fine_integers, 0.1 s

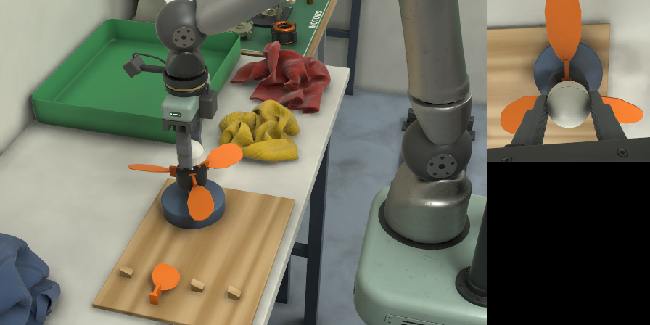R 428 159 129, 0 0 -100, 4 -100 0, 42. Camera 74 1066 816, 22 -77 -59, -96 -27 -1
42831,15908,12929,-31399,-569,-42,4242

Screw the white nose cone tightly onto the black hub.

42804,16004,12729,-31399,-569,-40,3244
